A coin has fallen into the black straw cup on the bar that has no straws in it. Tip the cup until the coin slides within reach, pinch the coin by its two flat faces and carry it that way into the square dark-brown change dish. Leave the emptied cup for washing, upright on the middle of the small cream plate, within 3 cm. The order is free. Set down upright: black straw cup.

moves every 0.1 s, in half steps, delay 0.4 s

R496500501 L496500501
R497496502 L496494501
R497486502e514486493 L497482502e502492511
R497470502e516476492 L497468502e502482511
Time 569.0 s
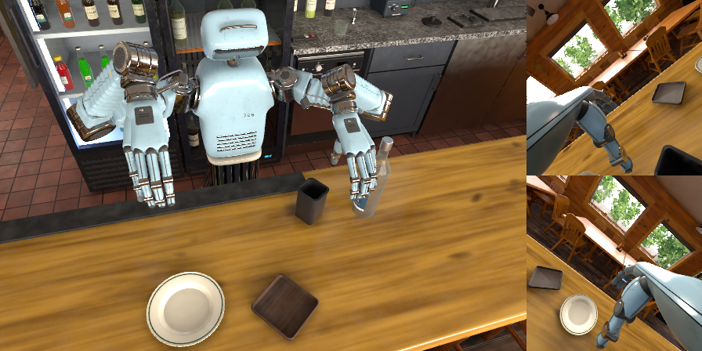C544 R452633382500600500525500403108t516523626i525655627m507655627r489656622l472656603e390641441 L558659412500600500474500597108t516477626i525345627m506345627r489344622l472344603e593655491

R496458505e518464495 L497458502e500470512
R495454503e522460493 L497454502e499468510
R497450499e522456493 L496450501499500498500e499464510
R497454499e517456496 L496454501e500464512
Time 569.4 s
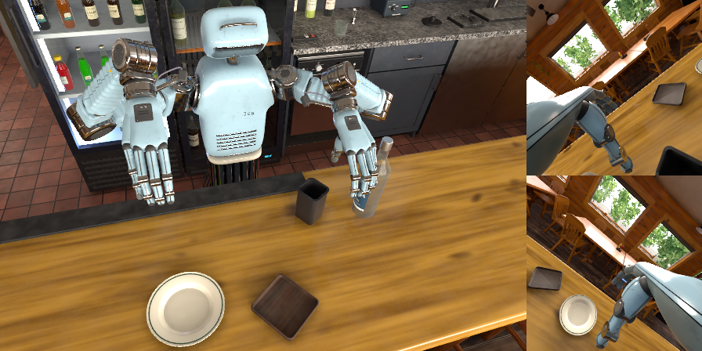C544 R452631382500600500526500403108t516523626i525655627m507655627r489656622l472656603e391640440 L558656412500600500474500597108t516477626i525345627m506345627r489344622l472344603e593654491

R497460502e513458498 L498458501e503464515
R496464501e513460498 L497460499e503466515
R497462499e515460497 L497460499e500466512
R497462499e514460496 L496462501e503468512
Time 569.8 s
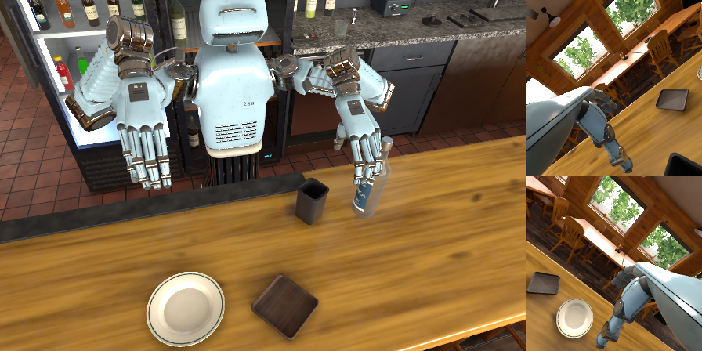C544 R451619383500600500526500403108t516523626i525655627m507655627r489656622l472656603e393631440 L558646413500600499474501597108t516477626i525345627m506345627r489344622l472344603e591646490

R497462499e514460496 L496460501e503468512
R497458499e515458497 L497458499e502466511
R497466499e514464496 L497466499e502472511
R497474499e511472495 L497474499e503478512
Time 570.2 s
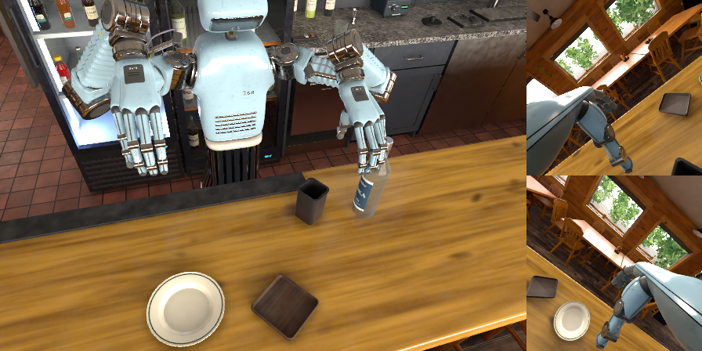C544 R451611383500600500526500403108t516523626i525655627m507655627r489656622l472656603e394623441 L558636412500600500474501597108t516477626i525345627m506345627r489344622l472344603e590637490

R497484499e511480495 L497482499500500500500e503484512
Re513492494 Le505498511
hold
hold
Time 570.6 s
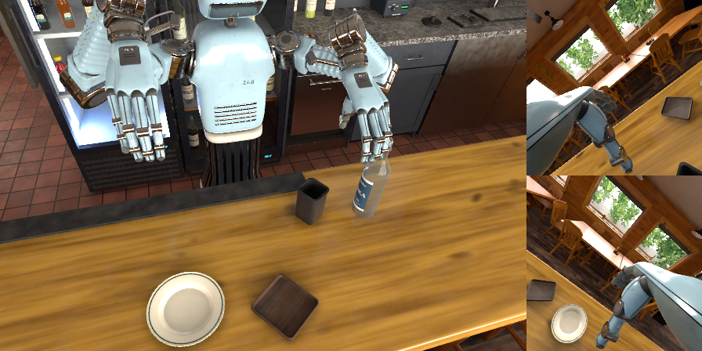C544 R452602383500600500526500403108t516523626i525655627m507655627r489656622l472656603e395615441 L558628412500600500474501597108t516477626i525345627m506345627r489344622l472344603e589629490

hold
hold
L496498501
Li498500500m499512502r500504501
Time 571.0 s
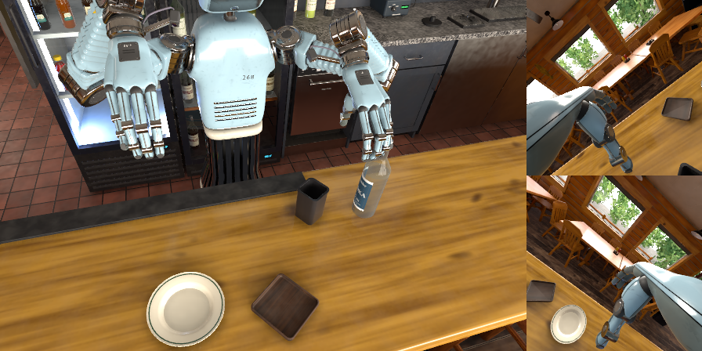C544 R452601382500600500526500403108t516523626i525655627m507655627r489656622l472656603e396613440 L558627412500600500474500597108t516477626i525345627m506345627r489344622l472344603e589627491

Li495500500m498547497r499534504l501515510
Li493500500m499570478r500574486l505556515
Li494500500m501565462r501581459l508586489
Li496500500m502539460r501554449l506574453
Lr501520465l503537451
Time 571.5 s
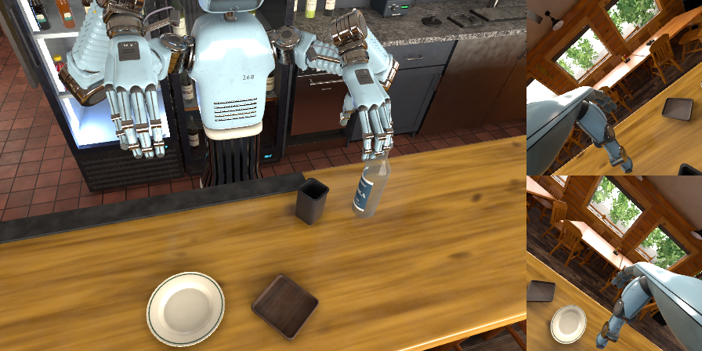C544 R452601382500600500526500403108t516523626i525655627m507655627r489656622l472656603e396613440 L558627412500600500474501597108t516477626i524345627m506347628r489345623l472344603e589627490

Lm501505489r501503490l501508470
Lt500500499r501501497l501500490
Rt500501500i500499500m500499500r500499500l500499501 Lt500499500i500502500r501500497l501500495
R499506503501500497500t500502500r500497500 L498500501501500502500t500487502i500512500l501499497
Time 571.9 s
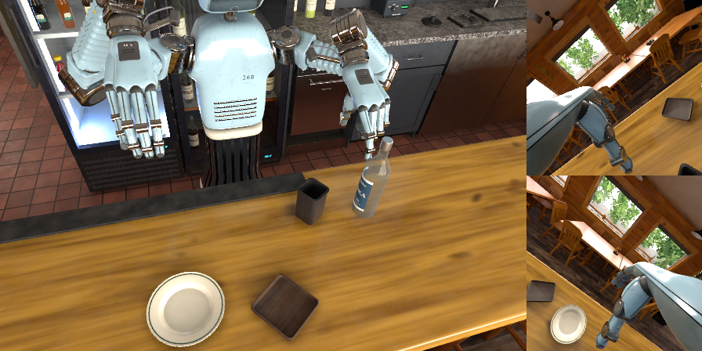C544 R452601382500600500526500403108t516523626i525655627m507655627r489656622l472656603e396613440 L558627412500600500474501597076t516478627i517345627m506426593r489433587l479432595e589627490

R507516503503498493500t500506502i500495502m500497501l500499501e495498503 L500502500t500490500i500512500r500500498l501500498
R518534505504494488500t500502501i500498501m500499501e491508504 L501504497501496504500i500512500
R527552508507492481500t500506501i500495501m500497500 L501504497502494506500t500489500i500512500
R537566512510488475500t500501499i500498499 L502506496502494506500t500492500i500512500
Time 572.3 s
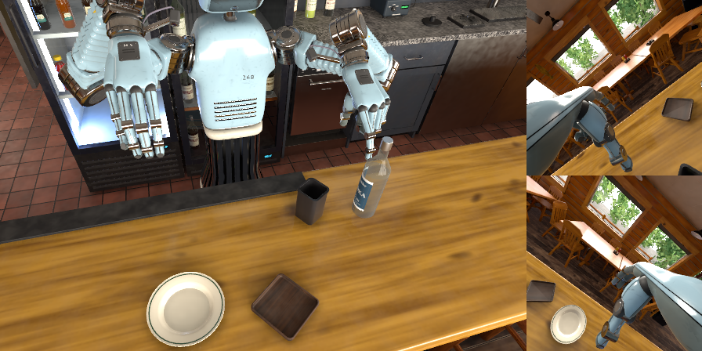C544 R452601382500600500526500403108t516523626i525655627m507655627r489656622l472656603e396613440 L558627412500600500474501597071t516475627i516345627m507431582r491437574l479440565e589627490

R546574515512486468500t500498499i500501499m500500499 L506508494501492509500t500492499i500512500
R548576519514486467500 L507512493502490513500t500494499i500512500
R546572520514486467500m500501500 L509512492503490515500t500492500i500512500
R546570520512486468500 L513514491504488517500t500489500i500512500
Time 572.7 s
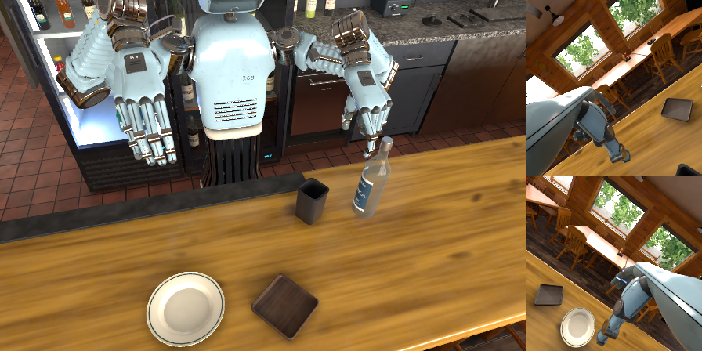C544 R456608384508600503529501404108t516527628i525651629m507653628r489653622l472655604e392617442 L559627412497600501472499596052t516465629i516361627m507431582r491437572l479440563e589628490

R548570521512488471500 L512514490502486518500t500489500i500512500
R553572522511490473500 L512514490502484518500t500488499i500512500
R559576524509490477500 L512514490504484517500t499488499i500512500
R561578524508490480500 L512514490503486519500t499489499i500505500
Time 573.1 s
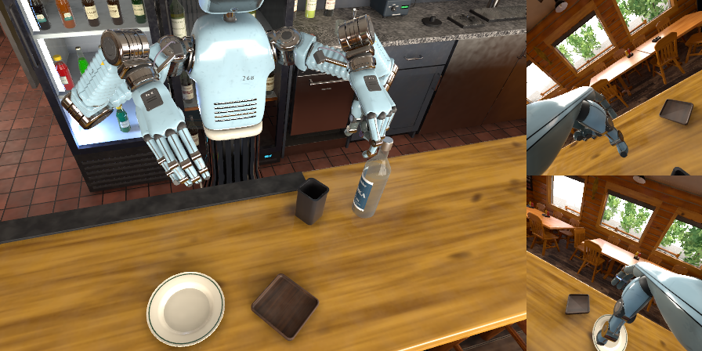C544 R469624388531594515540501408108t516526627i525652628m507652627r489653622l472655604e390634443 L560630410487599502466494594035t516455628i516377627m507431582r491437572l479440563e588630490

R563578526507492481500 L511514488503486519500t499489501i500505500
R563578526508492483500 L511514488502484518500t499488499
R563578526508492483500 L509512489502484518500t499490499
R563578526507494481500 L509512489502486518500
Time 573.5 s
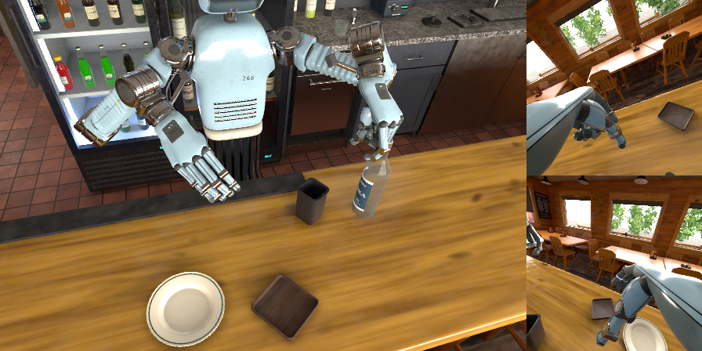C544 R482639393547585525547500412108t516526627i525652628m507652627r489653622l472655604e391651446 L563633408474596502457486589014t517442627i516392627m507430582r491437572l479440563e588632489

R561576524507494481500 L510510486505486518500
R560574525507492481500 L508510487504486517500i500502500
R558574526506492484500 L507510488501486516500t498499499
R557574525506494484500 L506508491502488513500t498501500
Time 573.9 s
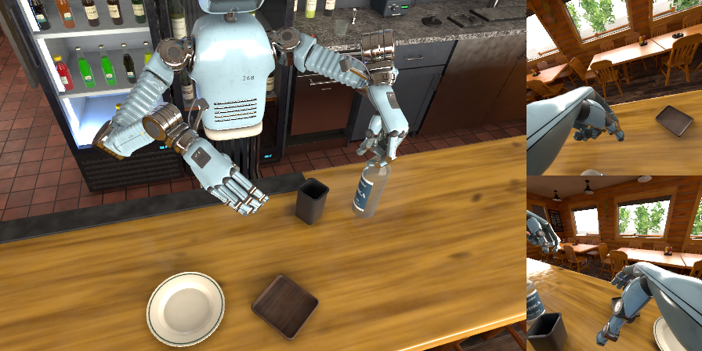C544 R497656399556576533553498415108t516526627i525652628m507652627r489653622l472655604e397667450 L566636405459591501450477583001t518430627i516395627m507430582r491437572l479440563e587634489

R557572525507494481500 L506506491503490512500t498501500
R551568524506494484500 L504506492502492511500
R542560520506494487500 L501504494501494509500
R532544515504496488500 L499502496501496504500
